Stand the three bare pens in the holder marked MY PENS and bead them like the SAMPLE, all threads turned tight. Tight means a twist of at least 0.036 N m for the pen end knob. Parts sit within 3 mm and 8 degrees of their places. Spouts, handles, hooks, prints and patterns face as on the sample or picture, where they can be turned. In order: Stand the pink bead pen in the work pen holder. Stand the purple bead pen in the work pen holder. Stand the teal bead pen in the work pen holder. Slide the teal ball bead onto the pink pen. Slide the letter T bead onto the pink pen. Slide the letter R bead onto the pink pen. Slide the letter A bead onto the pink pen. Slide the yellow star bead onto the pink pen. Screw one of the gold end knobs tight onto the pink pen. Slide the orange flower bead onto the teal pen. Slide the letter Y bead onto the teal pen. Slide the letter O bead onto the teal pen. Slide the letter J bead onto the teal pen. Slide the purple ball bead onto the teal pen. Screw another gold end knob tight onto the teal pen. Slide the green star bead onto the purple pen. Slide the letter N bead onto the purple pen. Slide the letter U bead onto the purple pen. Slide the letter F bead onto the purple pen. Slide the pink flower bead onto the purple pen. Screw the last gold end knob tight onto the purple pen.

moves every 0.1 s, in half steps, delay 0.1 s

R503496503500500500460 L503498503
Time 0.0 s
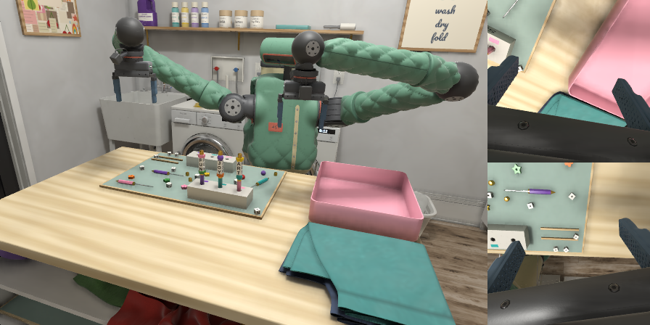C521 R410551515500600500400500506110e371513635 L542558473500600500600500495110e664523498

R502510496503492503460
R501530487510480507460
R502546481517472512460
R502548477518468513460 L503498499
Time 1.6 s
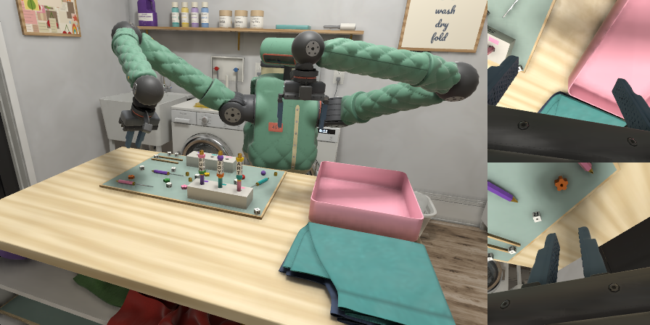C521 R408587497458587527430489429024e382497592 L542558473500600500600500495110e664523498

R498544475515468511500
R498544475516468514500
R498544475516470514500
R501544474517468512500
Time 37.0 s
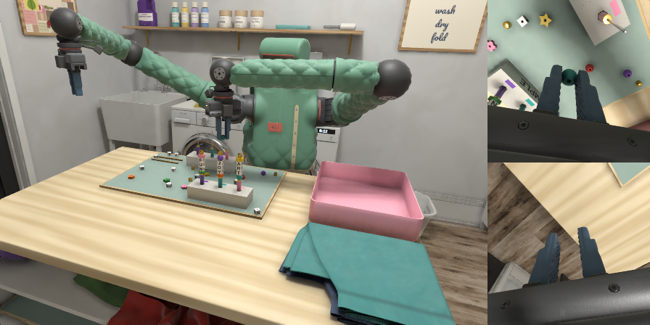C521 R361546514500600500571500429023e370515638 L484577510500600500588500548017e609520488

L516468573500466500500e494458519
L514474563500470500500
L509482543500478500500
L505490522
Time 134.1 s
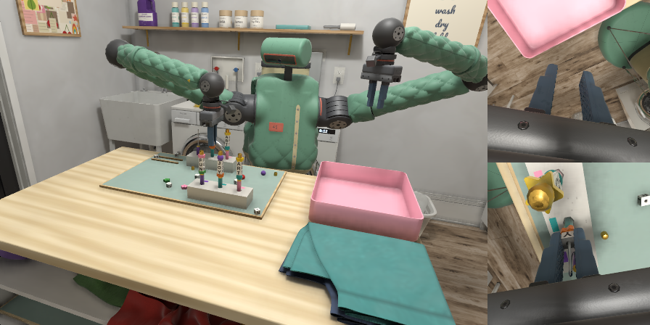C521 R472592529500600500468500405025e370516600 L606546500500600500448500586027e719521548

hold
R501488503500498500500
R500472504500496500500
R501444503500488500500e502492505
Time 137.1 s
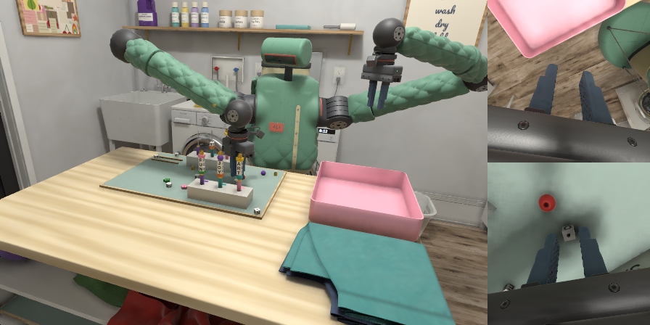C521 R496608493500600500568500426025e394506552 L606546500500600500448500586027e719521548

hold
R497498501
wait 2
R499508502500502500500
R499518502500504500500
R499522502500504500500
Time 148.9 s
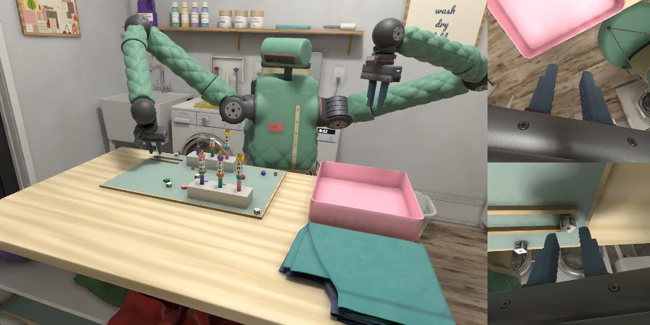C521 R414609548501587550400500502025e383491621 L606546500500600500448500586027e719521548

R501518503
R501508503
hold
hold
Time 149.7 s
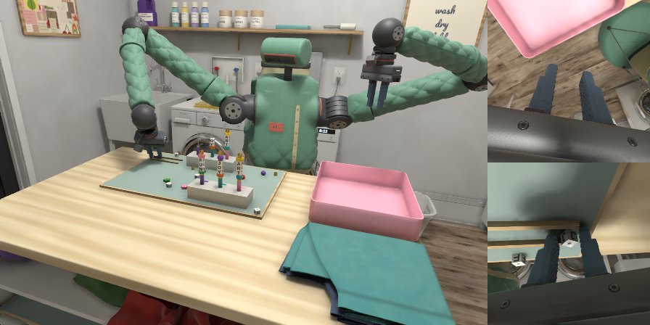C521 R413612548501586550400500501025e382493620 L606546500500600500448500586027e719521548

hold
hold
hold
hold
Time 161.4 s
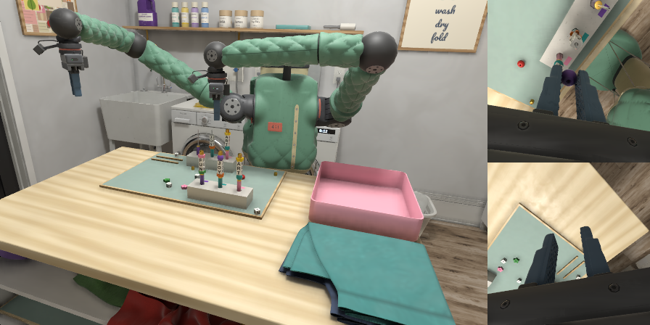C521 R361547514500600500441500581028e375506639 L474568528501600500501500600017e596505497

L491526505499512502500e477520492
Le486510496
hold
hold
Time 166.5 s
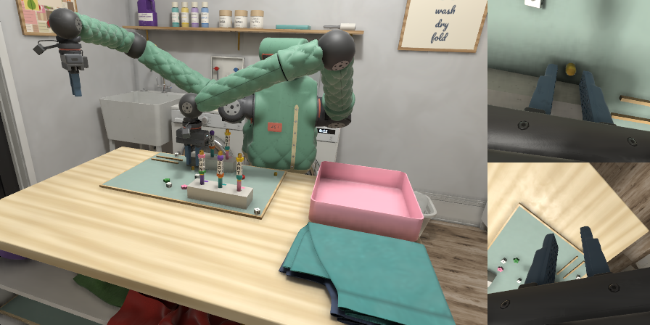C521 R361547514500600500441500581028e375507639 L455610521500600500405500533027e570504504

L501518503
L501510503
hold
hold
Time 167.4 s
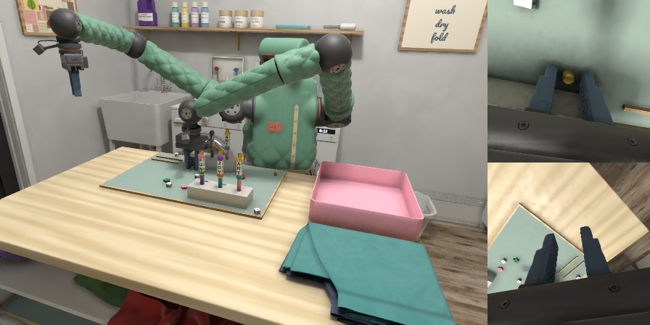C521 R361547514500600500441500581028e375507639 L455614521500600500405500533027e569506504

hold
hold
hold
hold
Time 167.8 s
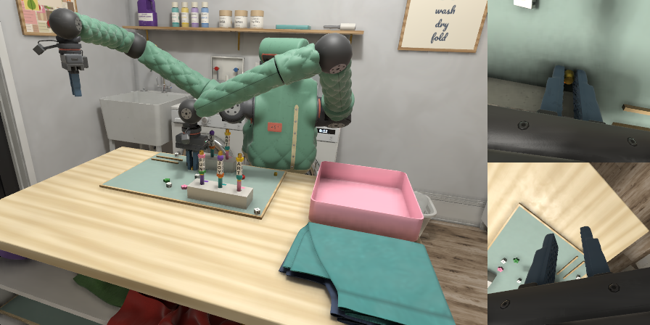C521 R361547514500600500441500581028e375507639 L455614521500600500405500533012e569506504

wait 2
L503482503500498500500
L503464503500494500500
L502440501499486502500
L502422501500478500500
L504402502500470500500
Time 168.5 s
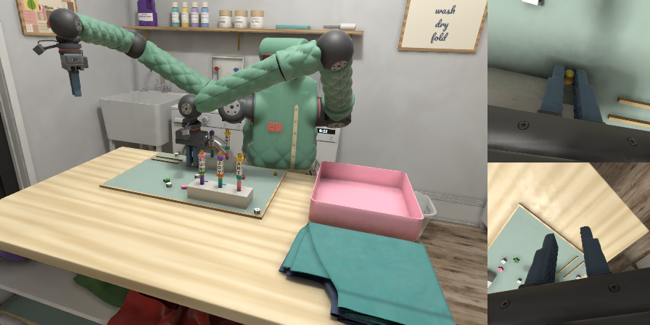C521 R361547514500600500441500581028e375507639 L455606521500600500403500526012e572500506

L505396504500466500500
L508402506500466500500
L512410508500464500500
L520424509500462500500
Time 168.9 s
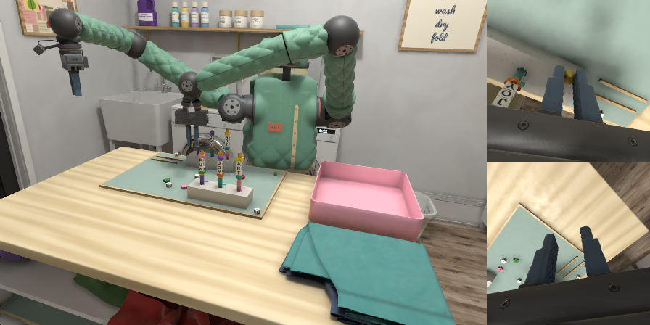C521 R361547514500600500441500581028e375507639 L455586522500600500400500503012e577489513

L527436514500464500500
L547446523500466500500
L562454532500466500500e542450534
L566472534500470500500
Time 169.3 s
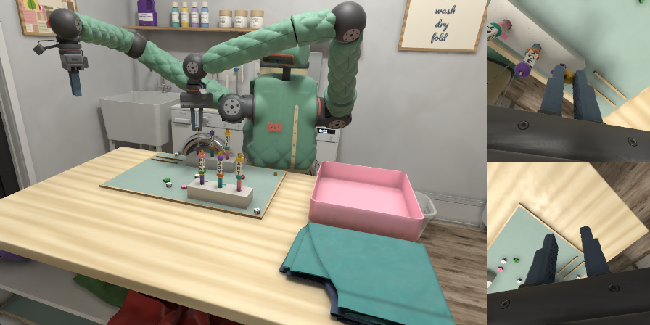C521 R361547514500600500441500581028e375506639 L462574525500600500403500478012e585478520

L555490529501476498500
L536500518501486498500
hold
L505500502
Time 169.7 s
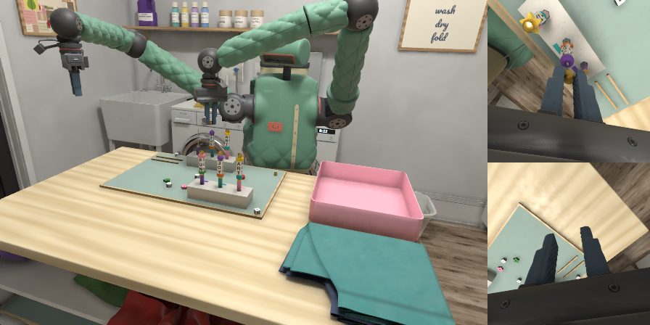C521 R361547514500600500441500581028e375506639 L472572529500600500407500464012e591474524

hold
hold
hold
hold
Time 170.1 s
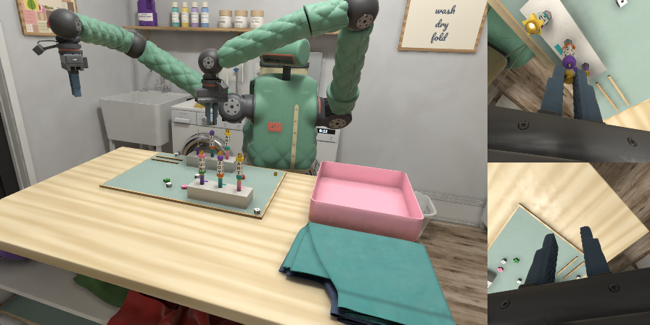C521 R361547514500600500441500581028e375506639 L472572529500600500407500464012e591473524

L503510499
L502522495
L502520496
L503508499
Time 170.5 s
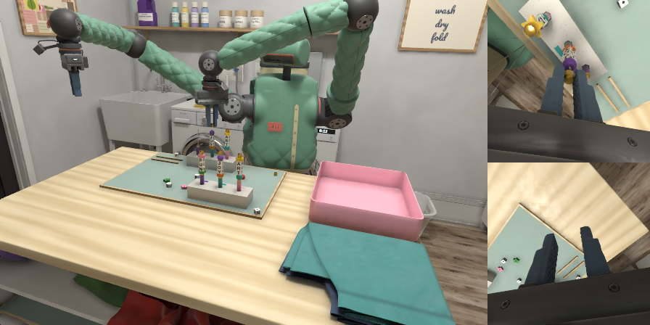C521 R361547514500600500441500581028e375506639 L472575528500600500407501464012e590475522

L503500503
hold
hold
hold
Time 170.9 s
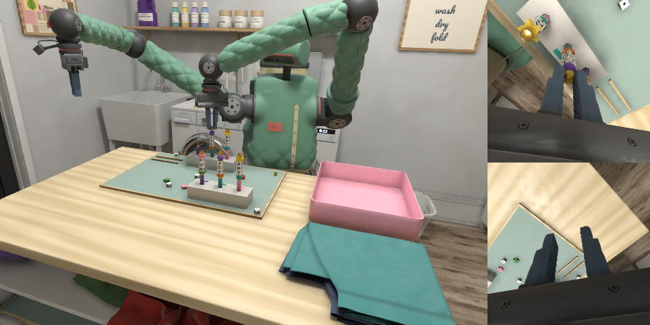C521 R361547514500600500441500581028e375506639 L472576529500600500407500464012e590475522

L500502500
L500506500500508500500
L502506501500546500500
L503502503499586502500
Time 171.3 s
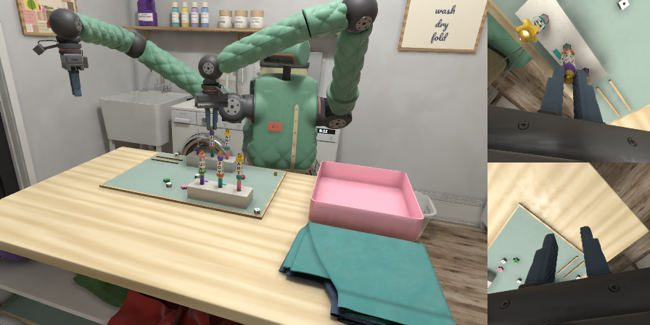C521 R361547514500600500441500581028e375506639 L472577528501600500405501468012e590477520

L504502502499608502500
L504502502500614500500
L503502503500618500500
L502502505500618500500e494580440
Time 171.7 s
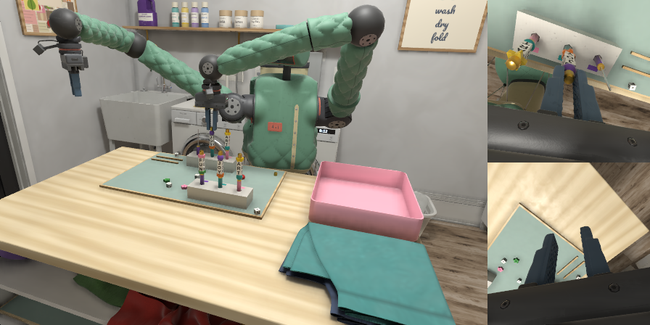C521 R361547514500600500441500581028e375506639 L472577528500600500409500542012e593492506

L502502505500614500500
L502500505501616498500
L505500504501616498500
L505502502500616500500e487574459
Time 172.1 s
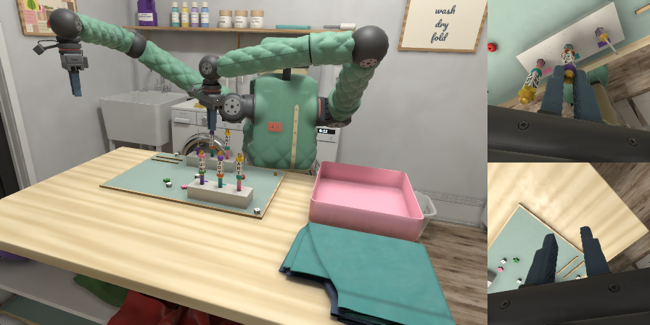C521 R361547514500600500441500581028e375507639 L472577529500600500468500595012e593506497

L505502502500614500500
L503500503500616500500
L502500505500616500500
L503500503500616500500
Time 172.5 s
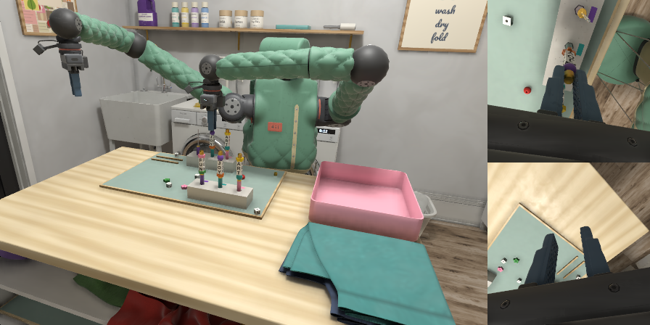C521 R361547514500600500441500581028e375506639 L472577529500600500545500589012e592519490

L503500503500616500500e484564477
L504502502500616500500
L503500503500618500500
L504500502500616500500
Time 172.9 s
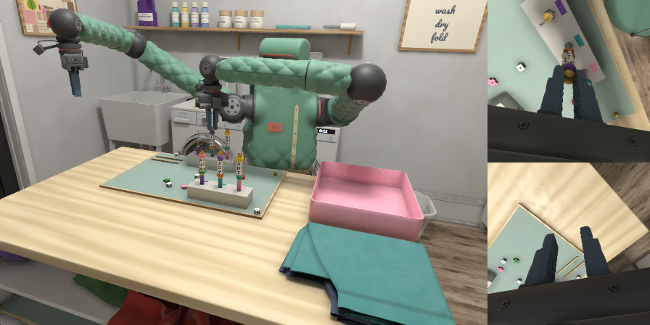C521 R361547514500600500441500581028e375507639 L472577529500600500596500529012e591530486

L502500501500618500500e481556485
L502500501498616499500
L504500502498614499500
L504500502500614500500
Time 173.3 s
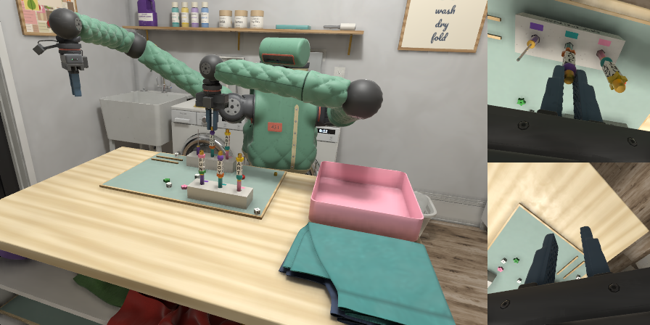C521 R361547514500600500441500581028e375507639 L472577529500600500586500449012e588540483

L504500502500614500500
L502500501500608500500
L501500503500570500500
L503500503498530499500
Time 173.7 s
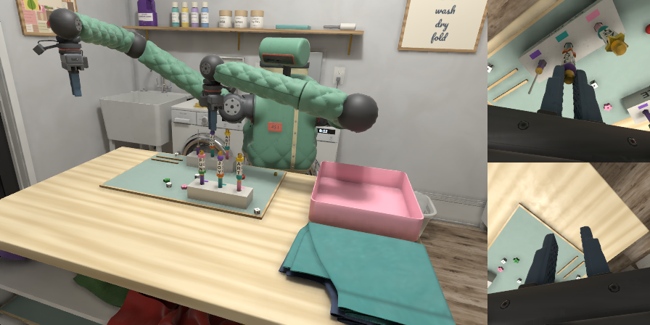C521 R361547514500600500441500581028e375507639 L472577529500600501528501404012e586549482

hold
hold
hold
L502500501500498500510
L502500501500498500509
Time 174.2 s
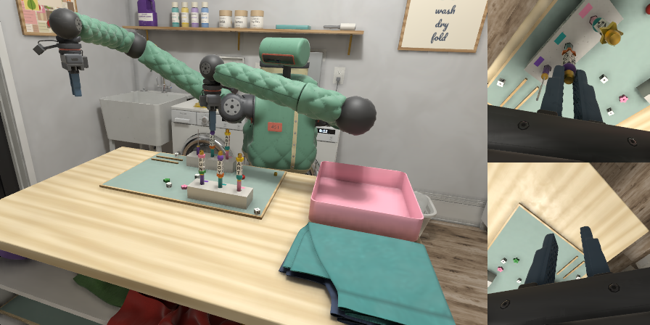C521 R361547514500600500441500581028e375507639 L472577529500600500522500402012e586549482

hold
hold
L504498502500492500500
L504498502500456500500
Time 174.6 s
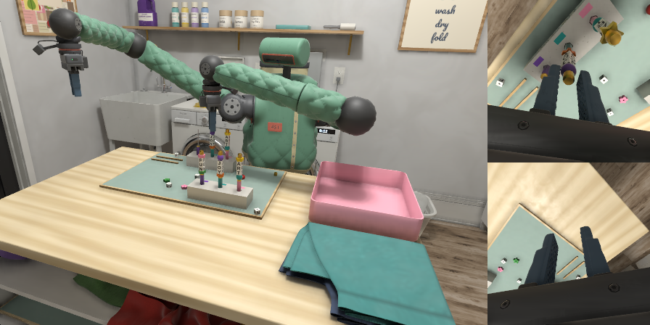C521 R361547514500600500441500581028e375507639 L472577529500600500522500403021e586549482

L501496503500414500500e502472505
L501496503500390500500
L501496503500386500500
L502496501500386500500e507456510
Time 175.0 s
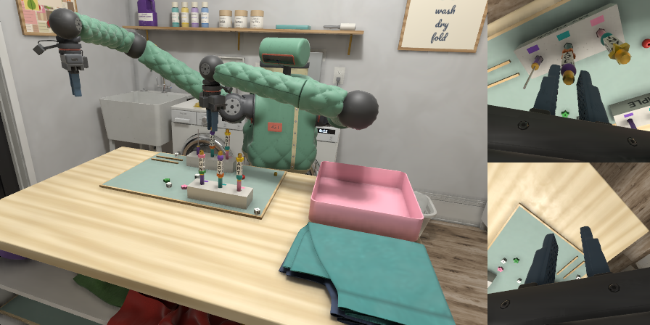C521 R361547514500600500441500581028e375507639 L472578529500600500573500431021e588541483

L504496502499386502500
L504496502499386502500
L503498503500386500500
L501496503500386500500
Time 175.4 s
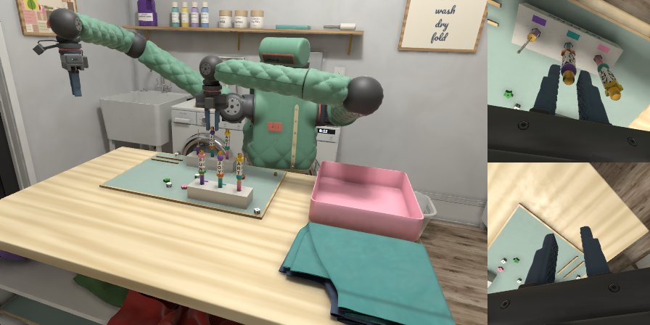C521 R361547514500600500441500581028e375506639 L472577529500600500600500504021e590531486

L502496501500384500500e503448519
L502496501499388502500
L504496502499388502500
L503496503500388500500
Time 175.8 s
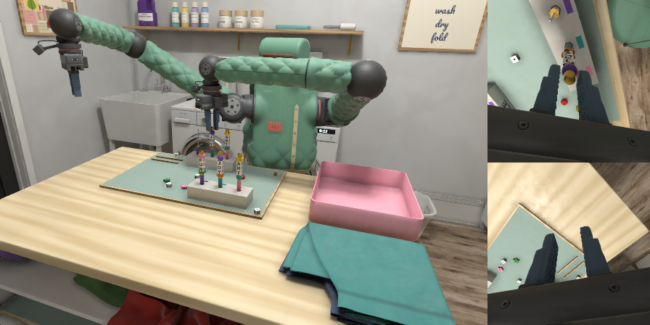C521 R361547514500600500441500581028e375507639 L472577529500600500566500575021e592519490

L501496503500386500500e497444527
L501498503500386500500
L501496503499386502500
L504496502499388502500
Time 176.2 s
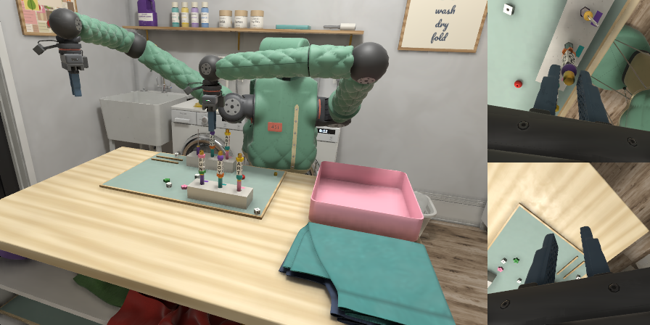C521 R361547514500600500441500581028e375507639 L472577529501600500491500600021e593507496

L504496502499386502500e493438541
L504496502500386500500
L501496503500388500500
L501496503500386500500
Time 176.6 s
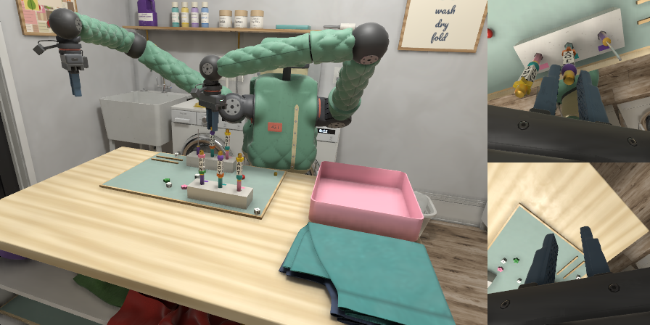C521 R361547514500600500441500581028e375507639 L472577529500600500422500563021e593493505

L501496503500386500500e481434557
L502496501500388500500
L504496502500388500500
L504496502500388500500
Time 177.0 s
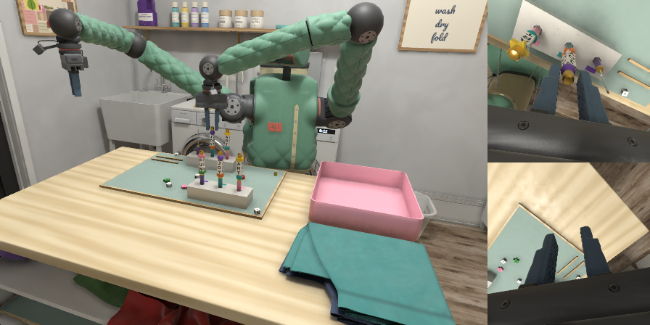C521 R361547514500600500441500581028e375507639 L472577529500600500401500488021e591479518

L502496501499394502500
L501498503499432502500
L501498503500472500500
hold
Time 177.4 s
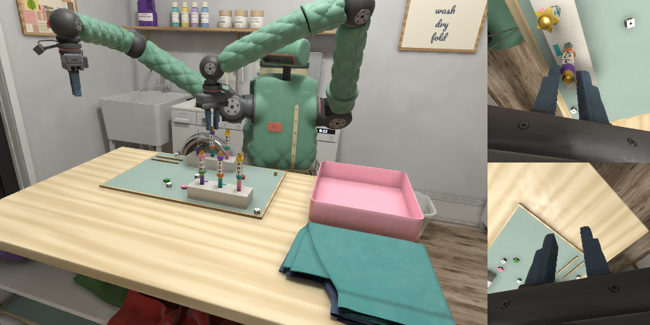C521 R361547514500600500441500581028e375507639 L472577530500600500426500433021e589470528

hold
L504496502500502500487
hold
hold
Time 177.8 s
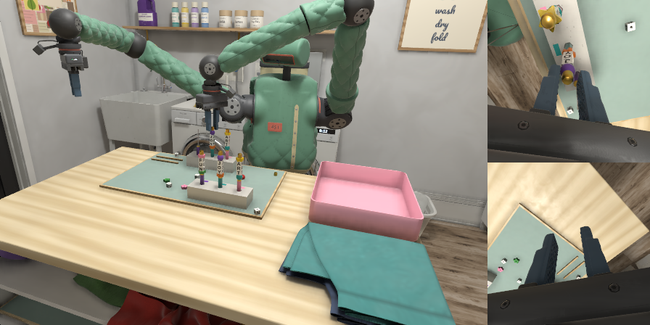C521 R361547514500600500441500581028e375507639 L472577529500600501426500433014e589470528

hold
L502498501500506500500
L504498502500546500500
L504498502500588500500
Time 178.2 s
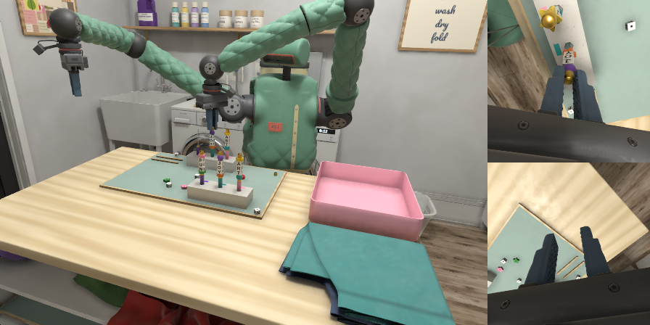C521 R361547514500600500441500581028e375506639 L472577529500600500423500437012e589472526

L504498502500610500500
L502498501500614500500
L501498503500616500500
L500498504500616500500e497576437
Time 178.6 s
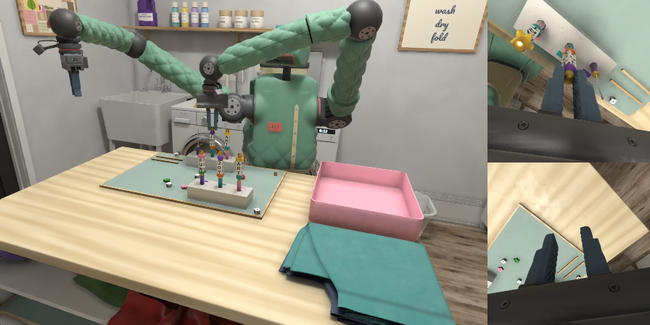C521 R361547514500600500441500581028e375507639 L472577529500600500400500508012e593487511

L502498505500616500500
L503498503500616500500
L504498502500618500500
L502498501502618501500e491576452
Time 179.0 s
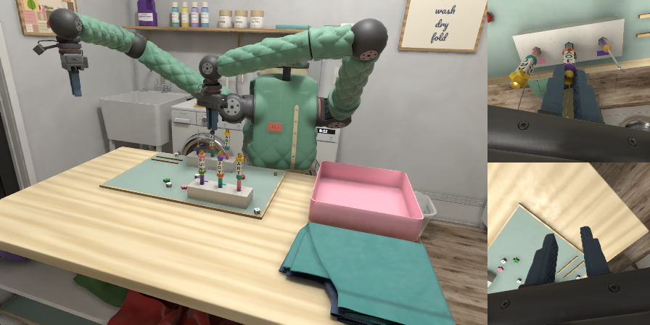C521 R361547514500600500441500581028e375507639 L472577529500600500438500579012e594501500

L501498503500616500500
L501498503500616500500
L503498503500618500500
L503498503500616500500
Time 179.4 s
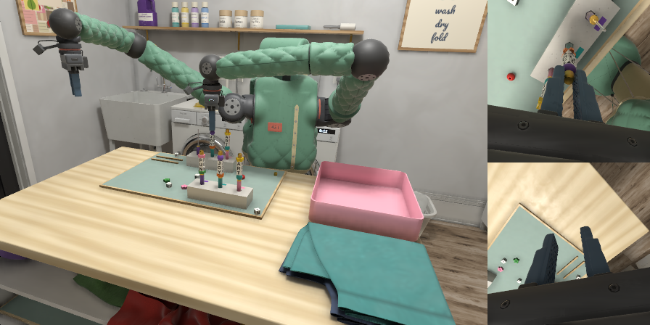C521 R361547514500600500441500581028e375507639 L472577529500600500516500599012e593515492

L503498503500616500500e484566473
L501498503500616500500
L501498503500616500500
L503498503500618500500
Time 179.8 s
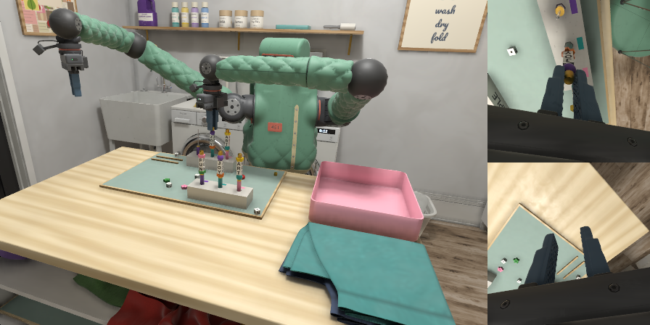C521 R361547514500600500441500581028e375507639 L472577529500600500583500556012e591527487

L504498502500616500500e483556484
L502498501500616500500
L502498501500616500500
L503498503500618500500
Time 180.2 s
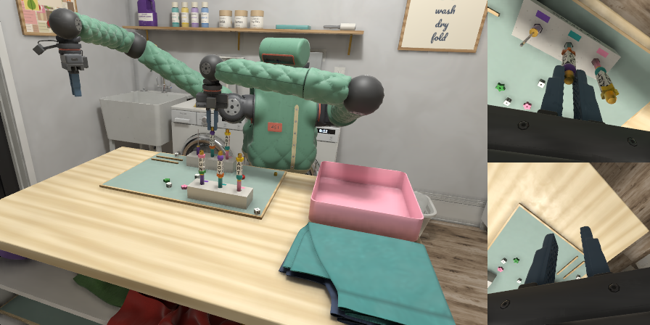C521 R361547514500600500441500581028e375507639 L472577529500600500597500476012e589538484

L503498503500616500500
L503498503498616499500
L502498501498618499500e478544495
L501498503500610500500
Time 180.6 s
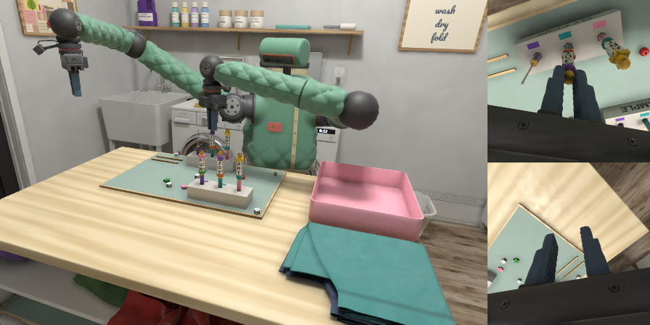C521 R361547514500600500441500581028e375507639 L472577529500600500549500413012e586548482

L502498501500570500500
L502498501500530500500
hold
hold
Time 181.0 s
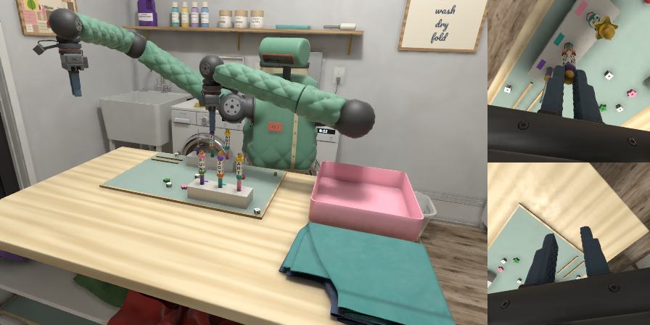C521 R361547514500600500441500581028e375507639 L472577529500600500509500400012e585551482

L503498503500500500510
L503498503500500500509
hold
hold
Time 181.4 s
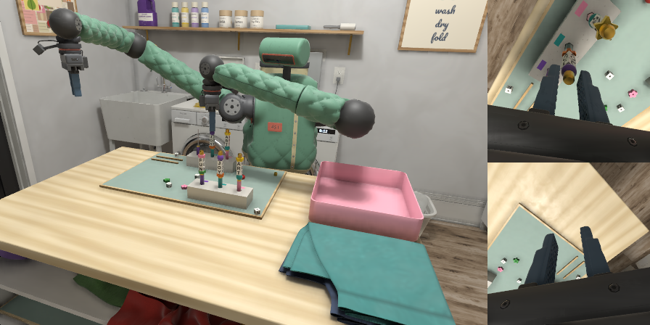C521 R361547514500600500441500581028e375507639 L472577529500600500509500400021e585551482

L502496501500492500500
L502496501500454500500
L504496502498412499500
L503496503497388501500
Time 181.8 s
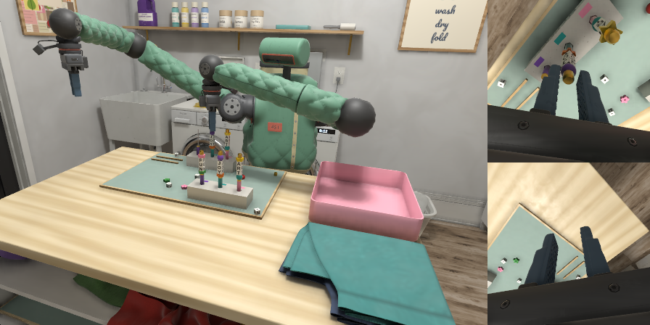C521 R361547514500600500441500581028e375507639 L472577529501600500539500408021e586548482

L503496503499384502500e507454510
L502498501500382500500
L502496501500382500500
L501498503499384502500
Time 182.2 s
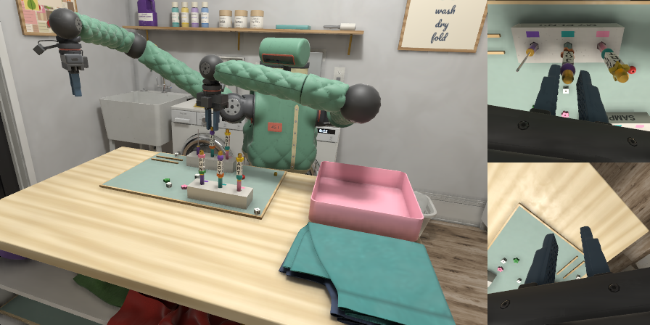C521 R361547514500600500441500581028e375507639 L472577529501600500594499465021e588538484

L503496503499382502500
L504498502502386501500
L504496502502384501500e503452517
L502496501500382500500
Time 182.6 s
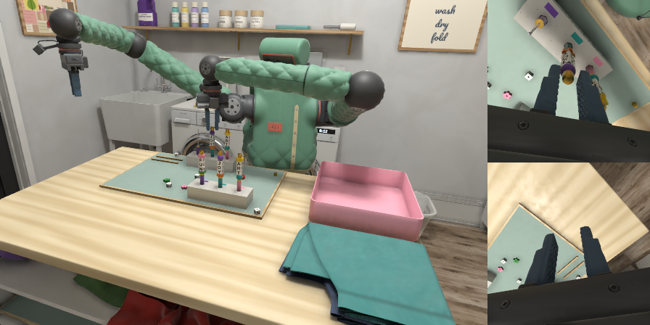C521 R361547514500600500441500581028e375507639 L472577529500600501589499546021e591528487

L501496503497384501500
L501498503499382502500
L503498503500382500500e500444524
L504496502500384500500
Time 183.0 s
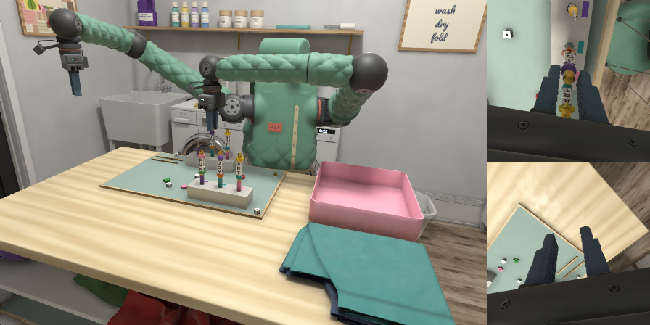C521 R361547514500600500441500581028e375507639 L472577529500600500526500596021e593515492

L502496501500386500500
L502496501499384502500
L501496503499382502500e493436541
L503496503500384500500
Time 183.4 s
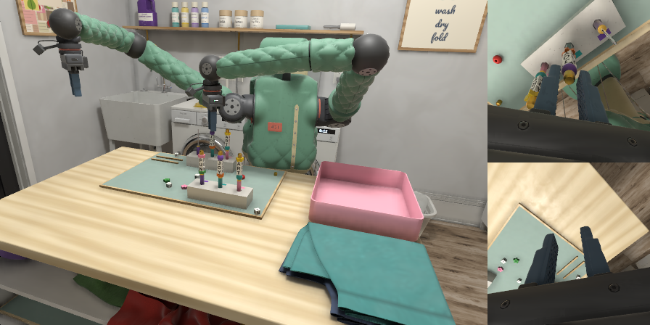C521 R361547514500600500441500581028e375507639 L472577529500600500448500585021e594502499

L503496503500384500500
L502496501500384500500
L502498501500384500500
L504498502500384500500e478434560
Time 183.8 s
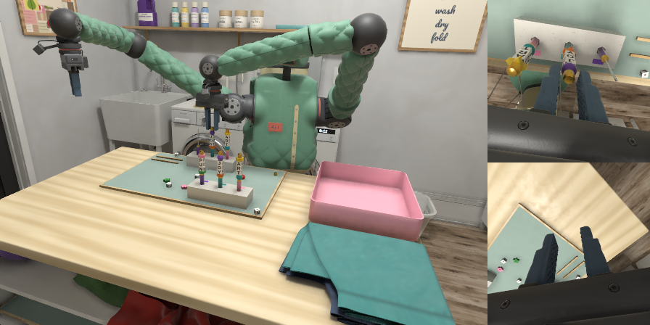C521 R361547514500600500441500581028e375507639 L472577529500600500402500519021e593488509

L504496502500384500500
L503494503498384499500
L502496501500390500500
L502496501500430500500
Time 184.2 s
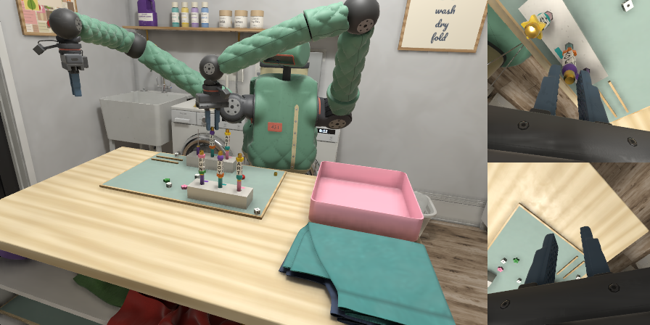C521 R361547514500600500441500581028e375507639 L472577529500600500418500442021e590473525

L502498501500474500500
hold
hold
L504496502500500500488
